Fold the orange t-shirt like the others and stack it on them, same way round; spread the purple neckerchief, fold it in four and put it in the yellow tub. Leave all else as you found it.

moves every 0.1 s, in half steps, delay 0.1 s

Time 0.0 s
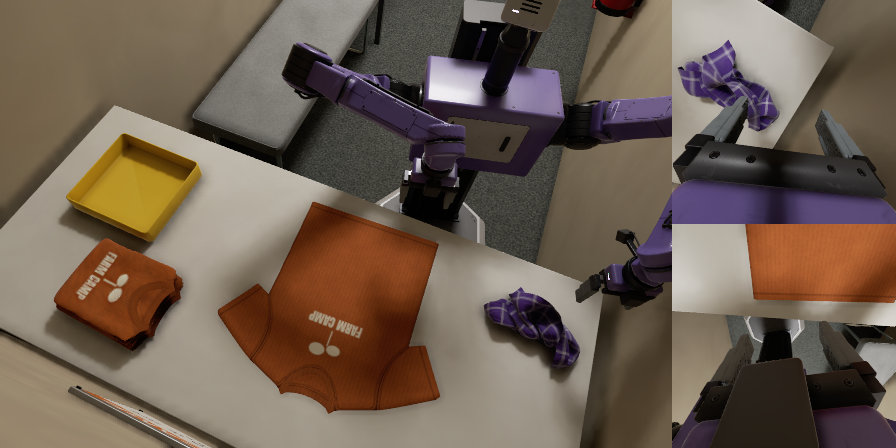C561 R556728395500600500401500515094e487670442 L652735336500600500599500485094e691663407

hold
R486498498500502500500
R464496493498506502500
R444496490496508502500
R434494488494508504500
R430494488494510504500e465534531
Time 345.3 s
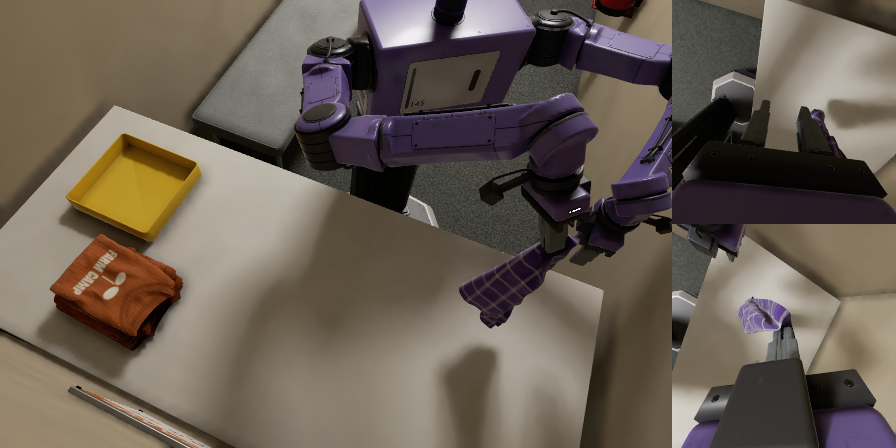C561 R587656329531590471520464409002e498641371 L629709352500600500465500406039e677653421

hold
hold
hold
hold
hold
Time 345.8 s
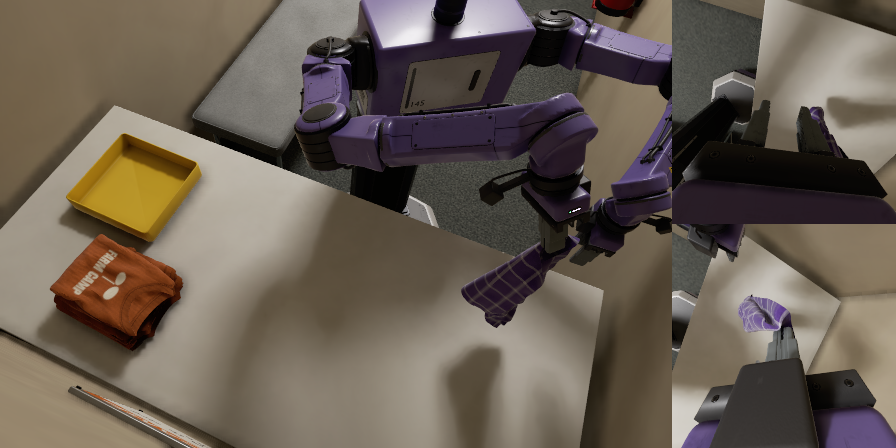C561 R587656329531590471520464409002e498641371 L629709352500600500465500406039e677653421

hold
hold
hold
hold
hold
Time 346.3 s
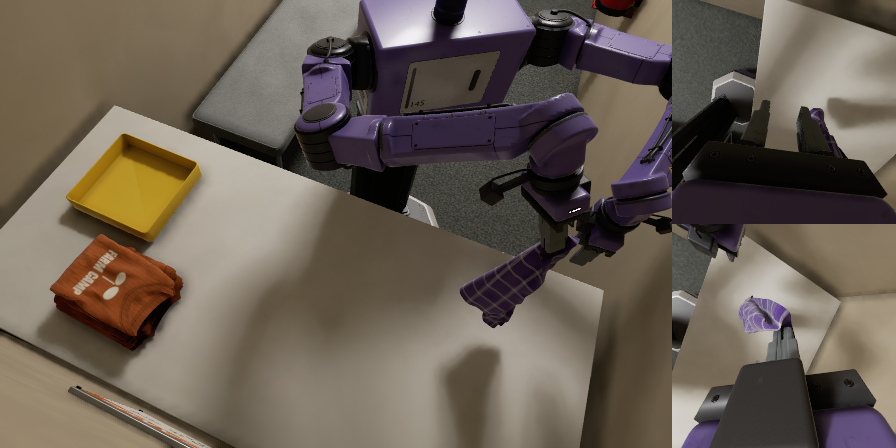C561 R587656329531590471520464409002e498641371 L629709352500600500465500406039e677653421

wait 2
R494508508502498500500 L500512500
R486516516502496500500 L500524500
R475526521504494500500 L500530500
R469532521 L498526500
R465538523504496500500 L498524500
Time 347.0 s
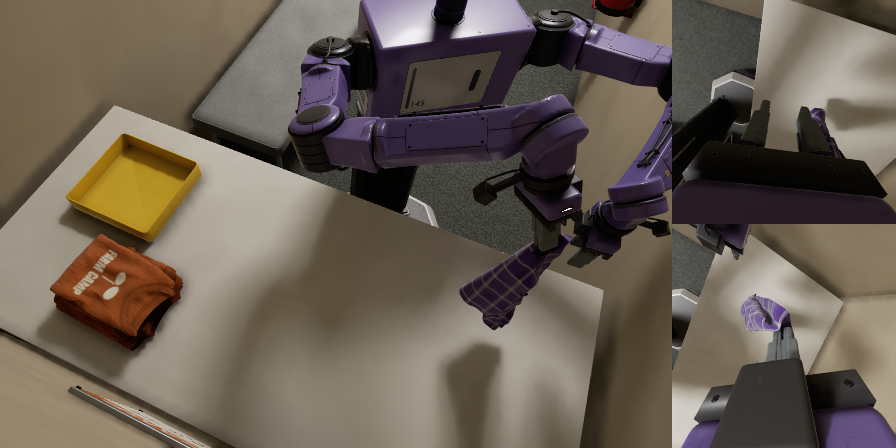C561 R585659332532591472522465409002e494642370 L630713352500600500465500406039e677654421

R463540525502496500500e450530499 L498522500
R461544527502494500500 L498522500500502500500
R459548527 L498520498
R457552529504496502500 L498518498500502500500
R457556529504496502500 L496516498500502500500
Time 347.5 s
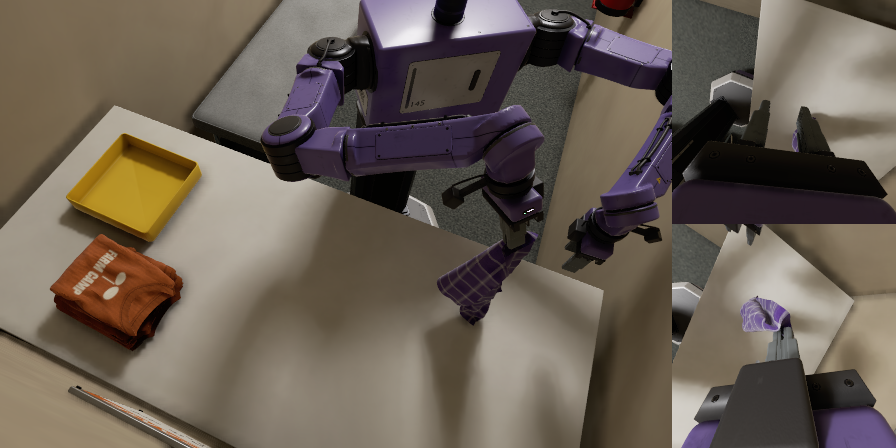C561 R576670338533591475526466410002e480650371 L629718352500600500464500407039e677656420

R455560529504496502500e448536510 L496514498
R453562529502496502500e448542512 L494514496500502500500
R449564530502496502500 L494514496500502500500
R447564530502496502500 L494514496
R445566530502496502500 L496512496500502500500
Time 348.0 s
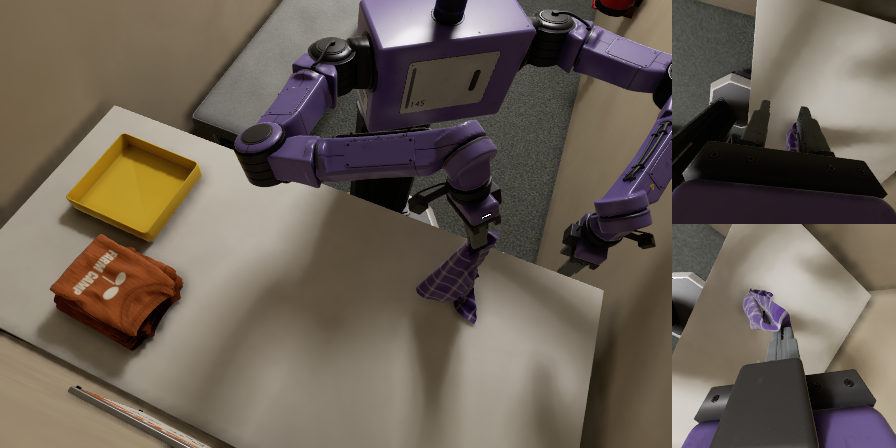C561 R565684345533592478529468410002e466659375 L628722351500600500462500407039e676658419

R443566530502496504500 L496512496
R443566530504498504500 L496514496498504500500
R441566528e443534538 L494514496
R441564528504498502500e445534544 L494514494e498514496
R439564528506498502500 L494512494500502500500
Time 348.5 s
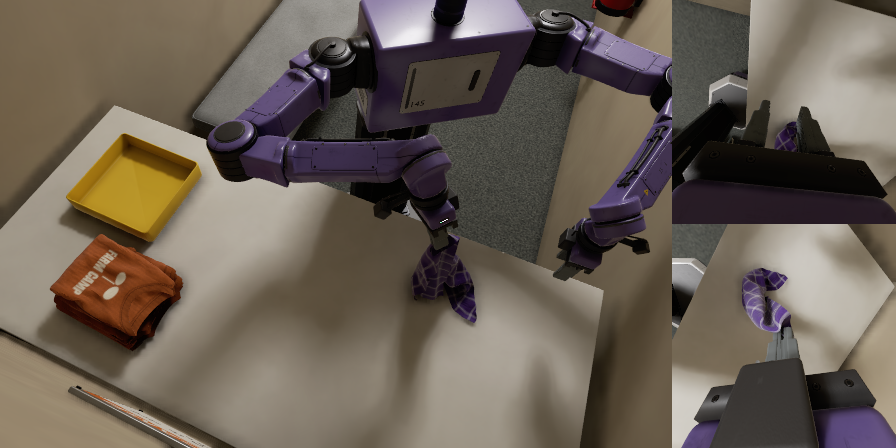C561 R553698351531593480531470410002e455664381 L627725350500600500461500408039e676659418

R439562528 L496512494
R439560528504498502500 L496512494
R441558528504498502500 L496510496
R441558528504500502500 L496510496500502500500
R443556526504500502500 L496510494
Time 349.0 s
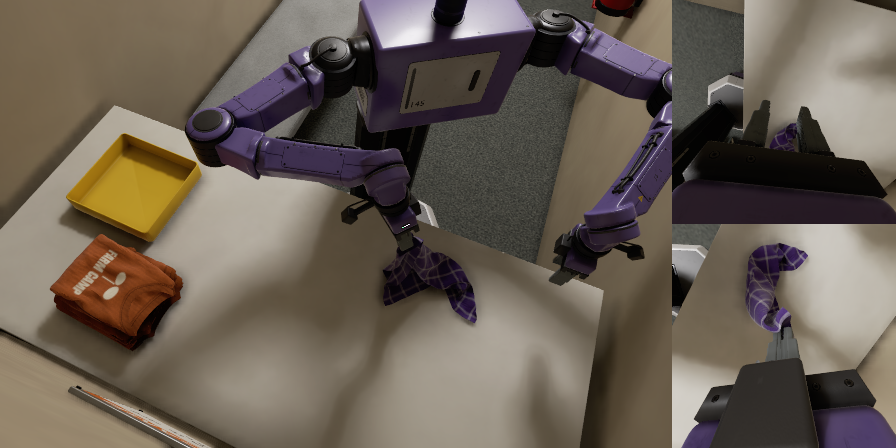C561 R537714358531594483533473409002e440670397 L626728349500600500460500408039e674661416

R447552524504500502500 L496510494
R449550522504498502500 L496508494
R451548523504498502500 L496508496
R453544523 L496508496500502500500
R455540521502500502500 L496506496
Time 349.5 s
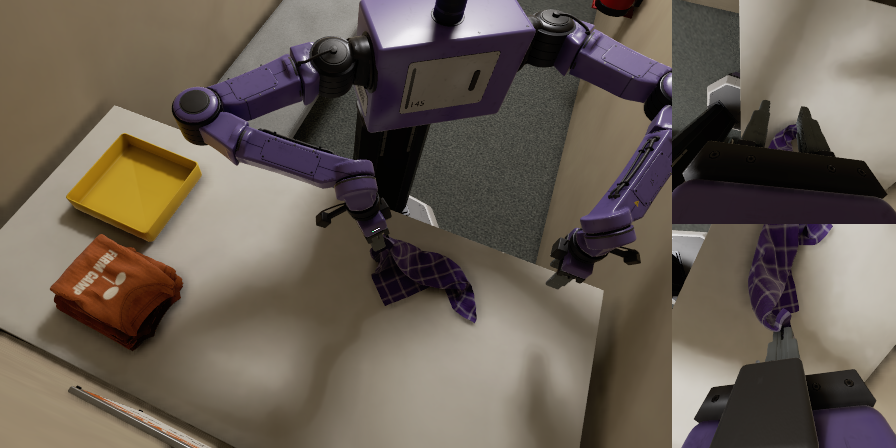C561 R526725363530595486534476409002e434669408 L625730347500600500459500409039e673662415

R459538517502500502500 L498506496
R464536515 L498506496
R466532515502500502500 L498506496
R470526513
R480516509502500500500 L498502498
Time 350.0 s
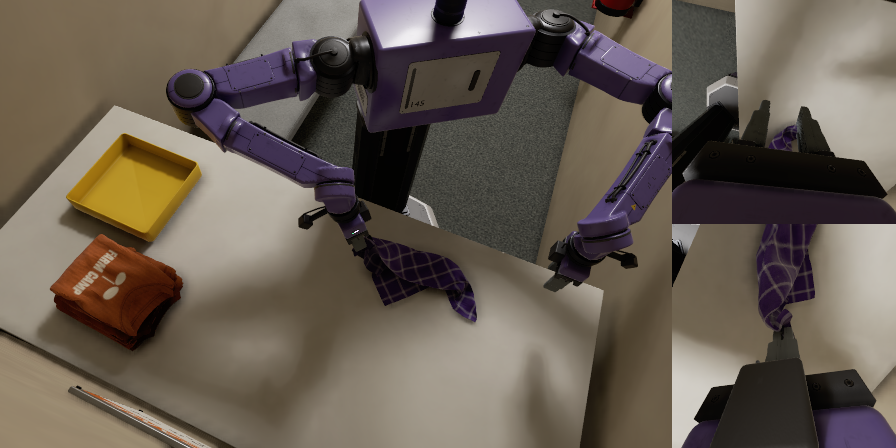C561 R517734368529595487534478409002e430668418 L624731347500600500458500409039e672663414

R492508504
L500500500
hold
hold
hold
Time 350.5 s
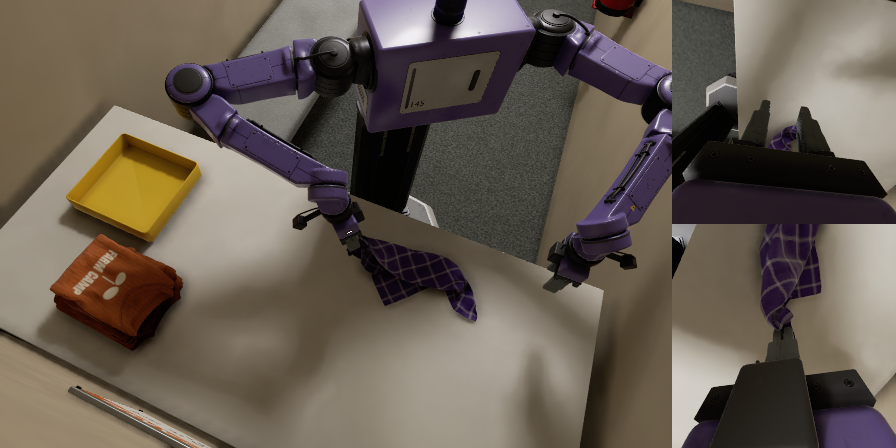C561 R514737369529595488534478409002e430667420 L624732346500600500458500409039e672663414

hold
hold
R500500500 L482502499500504500497
L464506497500508500500
R498502500 L446508496500512500500
R496504502500500498500 L434510494500516500500e469514471
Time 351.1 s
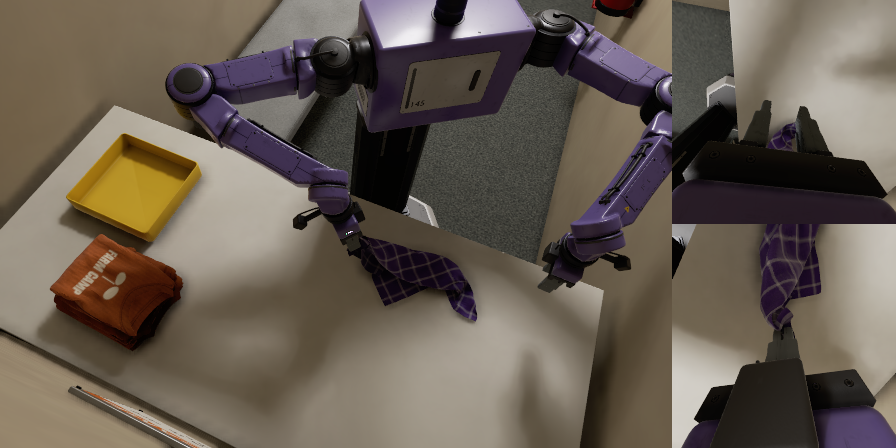C561 R514737369528595488534478409002e430667420 L620732346500600500455500411036e671663412

R496504502 L422512494500518500500
R496504502500498498500 L414516495500520500500
R496504502500498498500 L406518495500522500500
R496504502 L400520497500524502500e439514458
R496504502502500496500 L392522497498526502500e433522462
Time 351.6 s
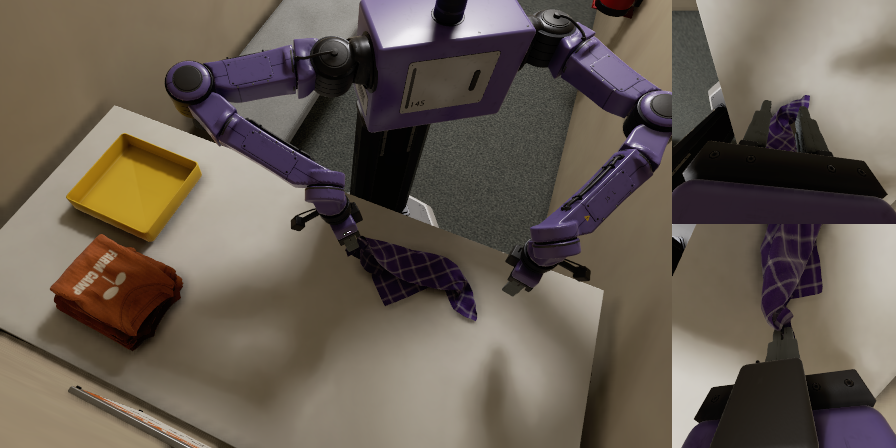C561 R513738369530595488535478409002e429667422 L598736345500600501440501420036e657665402

R496504502 L388524499498528502500e425524462
R496504502500500496500 L386526503498528500500e419524466
R496504502500500496500 L386528505500528500500e413524469
R496504502 L386530507500526500500e411524475
R496506502500498498500 L386532509500524500500e407526481
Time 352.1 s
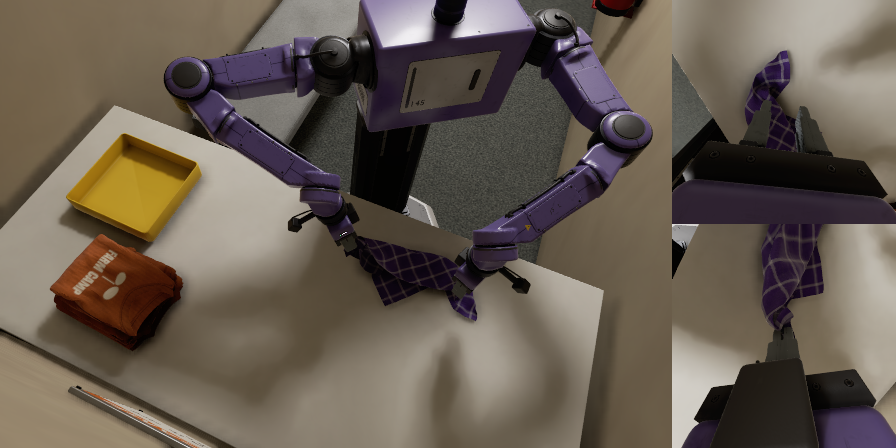C561 R512739369533594489534478409002e429666424 L572743345500600501424501435036e638671394

R496506502500498496500 L392532509498522500500e408528487
R496504502 L396530509498524502500e412524493
R494506502500500496500 L406532511498524502500e418528500
R496504502 L418534512498526502500
R494506504500500496500 L434538514500522500500
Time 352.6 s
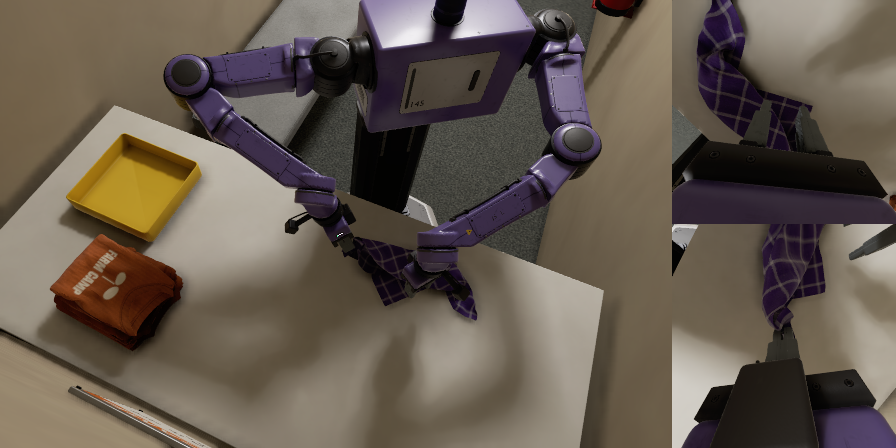C561 R511740370536593489534477409002e428666426 L548750348500600500413500451036e617678393

R494508504502498494500 L450542514500518500500
R492510504502498494500 L466542513498514500500
R490510502500498494500 L476540511498512502500
R494506502500500496500 L488526506498508502500
L496512502500504500500
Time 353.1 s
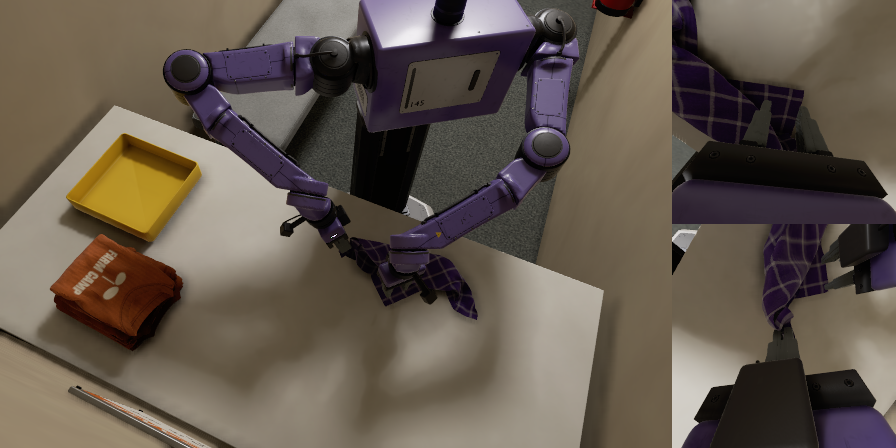C561 R509742370540591490534476409002e428665429 L540759351500600500407500462036e608683395

hold
R500500500
hold
L502500500
L502508500
L504518498
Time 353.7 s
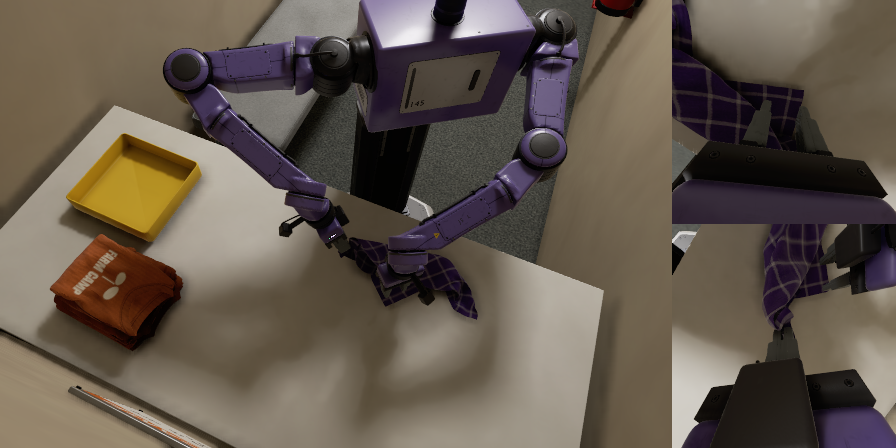C561 R509742370540591491534476409002e428665429 L539760351500600500407500463036e607683395

L504528498e496520506
L504534496e494524508
L504532498
L504526498
hold
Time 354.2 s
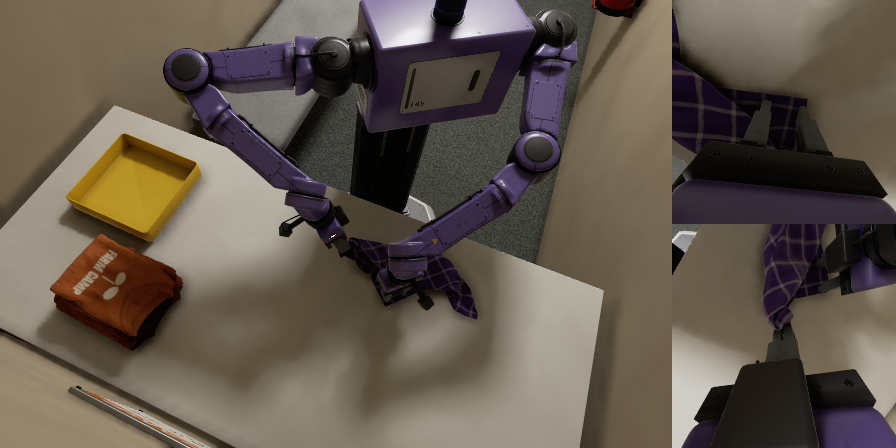C561 R509742370540591491534476409002e428665429 L540767350500600500407500463036e606687396

L502506500
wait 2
L500500500
L500502500
L500504500
hold
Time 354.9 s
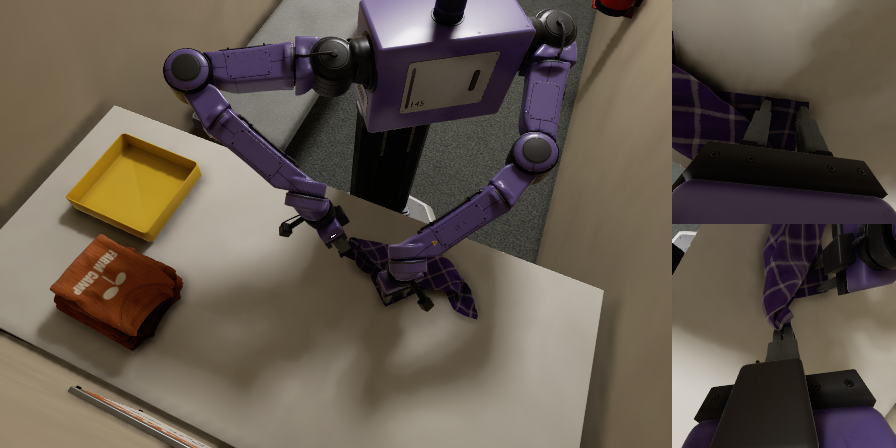C561 R509742370540591491534476409002e428665429 L541768350500600500407500463036e606688397

hold
L500502500
hold
L500504500
L500502502500500502494
L500502502
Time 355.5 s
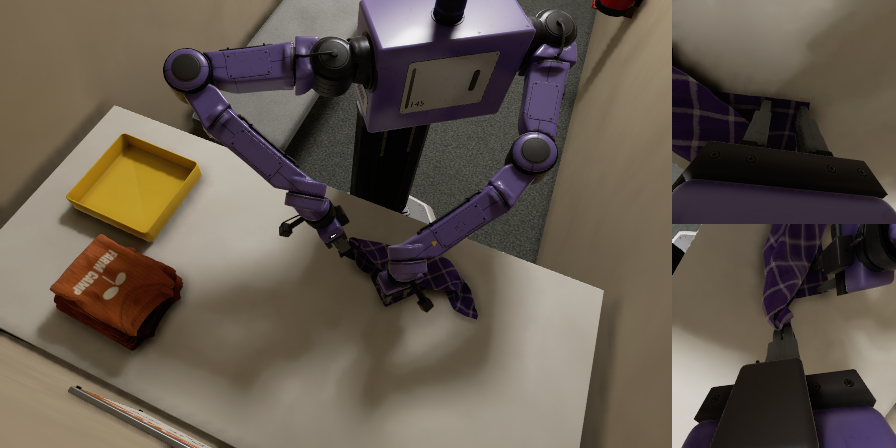C561 R509742370540591491534476409002e428665429 L541769350500600500407500463036e606688397

L500502500
hold
L500504500500500500497
hold
hold
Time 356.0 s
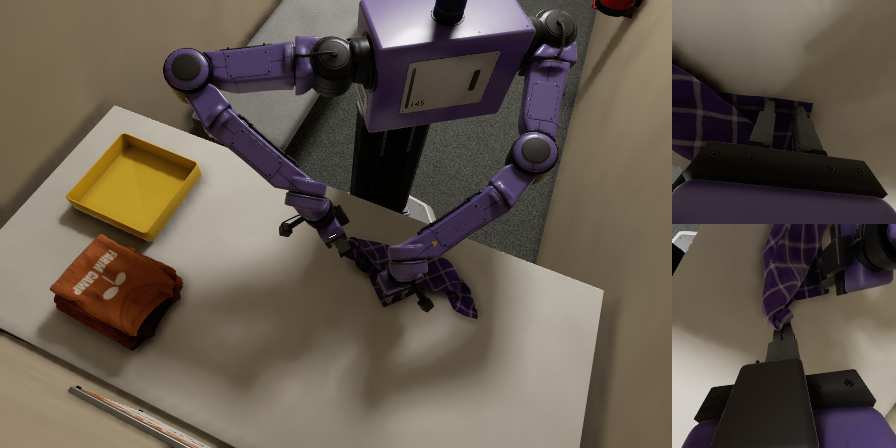C561 R509742371540591491534476409002e428665429 L541769350499600500407499463027e606688397

hold
L500504500500500500494
hold
hold
hold
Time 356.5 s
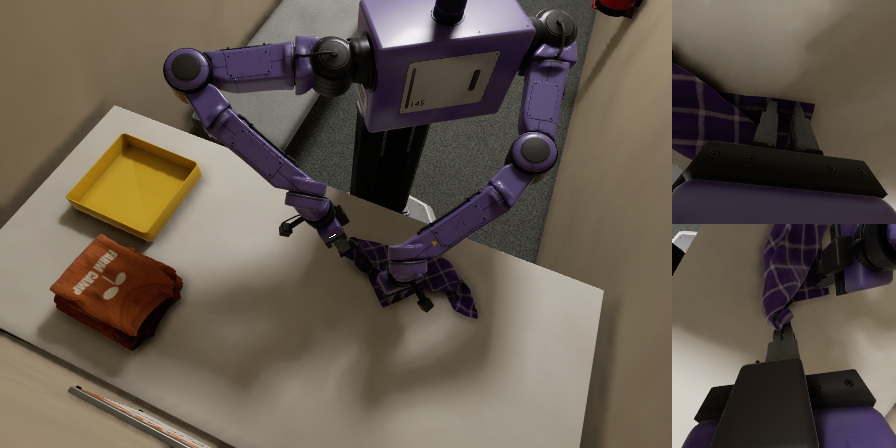C561 R509742371540591491534476409002e428665429 L541769350500600500407500463021e605688397

L500506500500500500490
L500504500500500500490
L500504500500500500494
L498504500500500502494
hold
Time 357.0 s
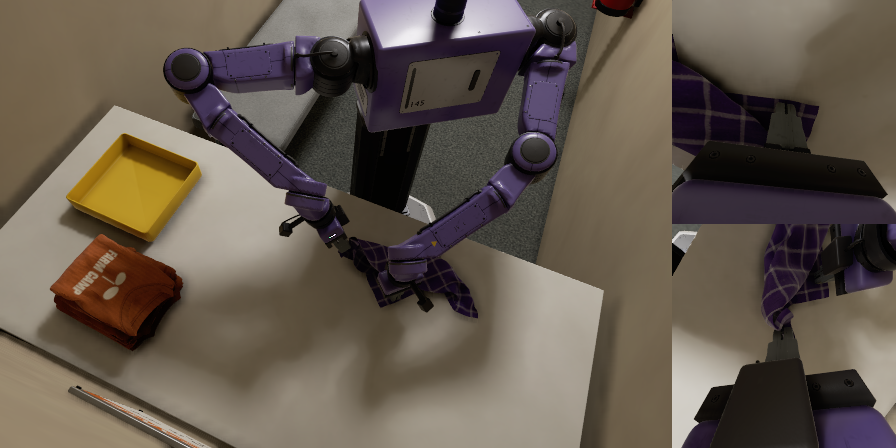C561 R509742371540591490534476409002e428665429 L541769350500600500407500463001e605688397

hold
hold
hold
L500506500
hold
L500504500
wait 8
L500506500
hold
L500504500
hold
hold
hold
hold
hold
hold
L500506500
hold
L500504500
hold
hold
hold
hold
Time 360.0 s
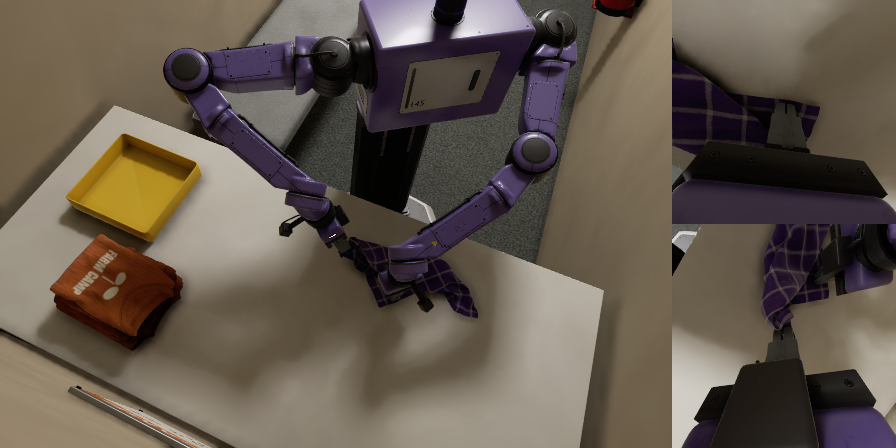C561 R509742371540591491534476409002e428665429 L540769350499600500407499463001e606688397

hold
hold
L500506500
hold
L500504500
hold
hold
hold
hold
hold
hold
L500506500
hold
L500504500
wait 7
L500494500500498498500
L500486500500498498531
L494486498
L490492496498500500540
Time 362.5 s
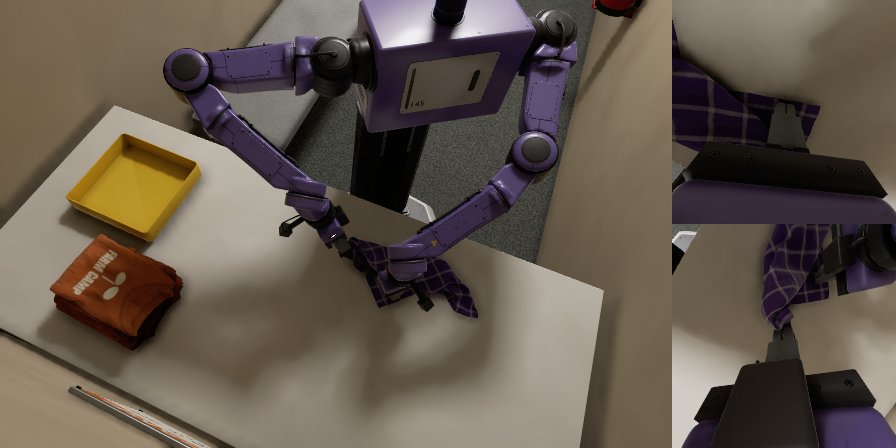C561 R509742370540591491534476409002e428665429 L540767350500600500408500462000e605687396

L492500498500500500540
L496504500500500500540
L500504500500500500536
L500504500
L500506500
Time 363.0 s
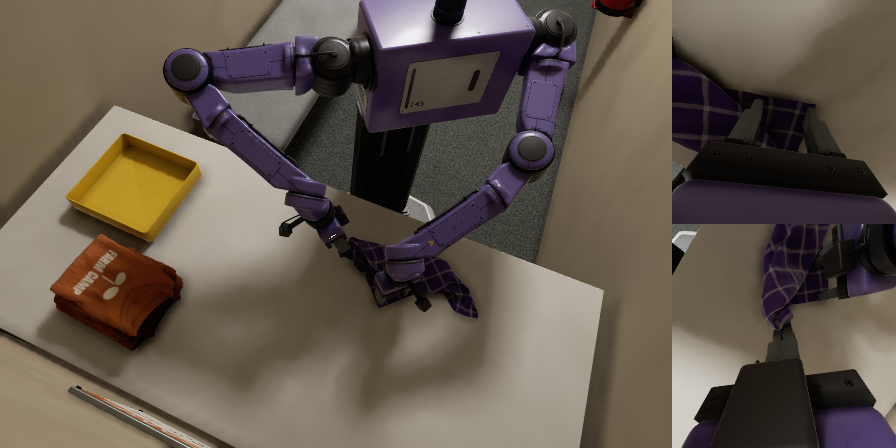C561 R509742370540591491534476409002e428665429 L539768350500600500407500462056e604687397

L500506500
hold
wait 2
L500502500
L500504500
L500506500
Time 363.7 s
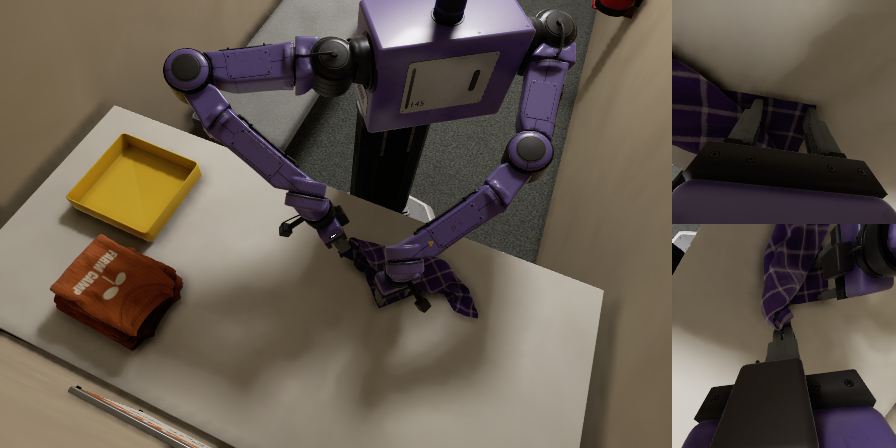C561 R509742370540591491534476409002e428665429 L539769350500600500407500462056e603688397

hold
L502506500500500500497
L500506500500500500490
L500506500500500500505
L500506500500500502509
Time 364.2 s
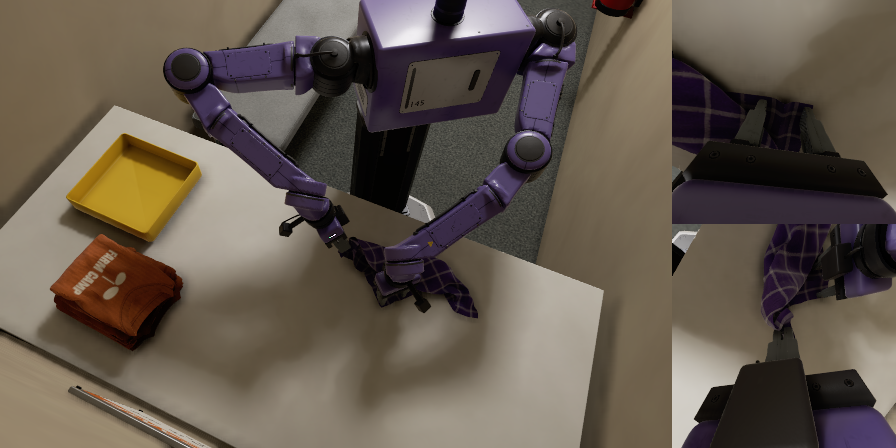C561 R509742371540591490534476409002e428665429 L539769350501600500407501462051e602688397

L502506500500500502490
hold
hold
hold
L500506500500500500494
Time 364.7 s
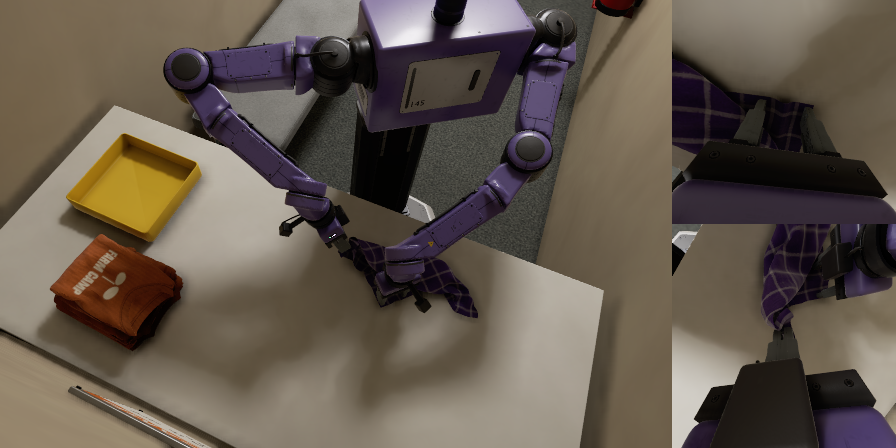C561 R509742371540591490534476409002e428665429 L539769350500600500407500462049e603688397

hold
hold
hold
L498504500500500502495
hold
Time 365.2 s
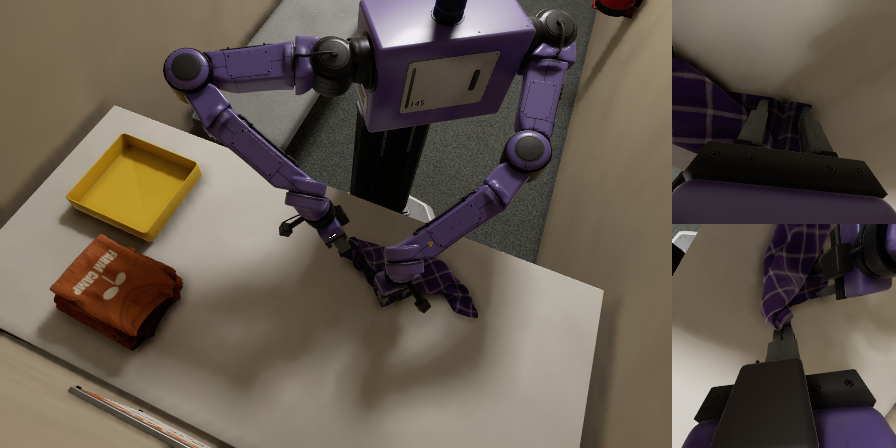C561 R509742371540591490534476409002e428665429 L539769350501600500407501462039e603688397

L500506500
L500506500
L500506500500500500493
hold
hold
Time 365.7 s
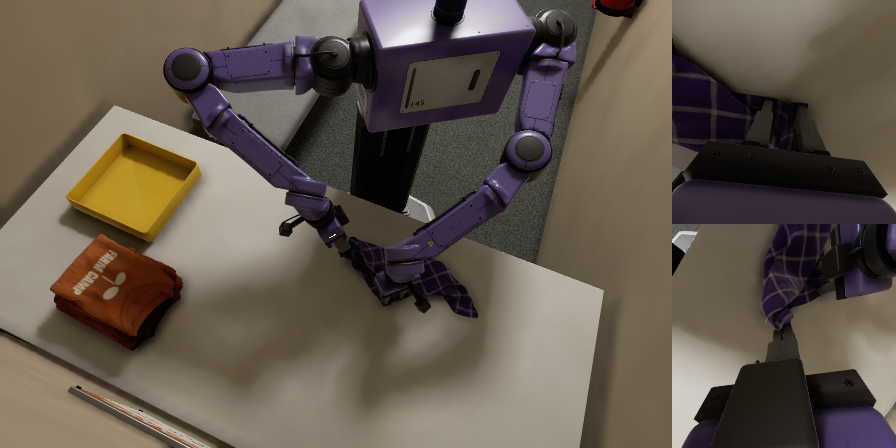C561 R509742371540591490534476409002e428665429 L539769350501600500407501462032e603688397

hold
L500506500500498502495
hold
hold
hold
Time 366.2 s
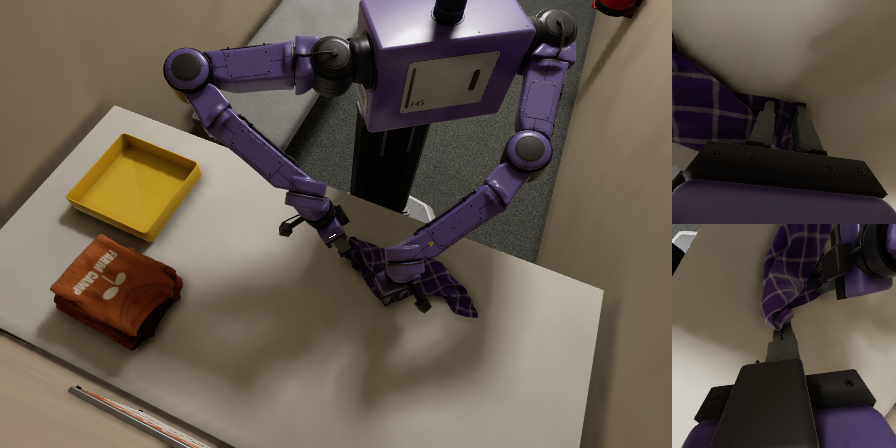C561 R509742371540591490534476409002e428665429 L539769350500600500408500462027e603688397

L500504500500500500493
hold
L498506500
hold
L500506500498500500490
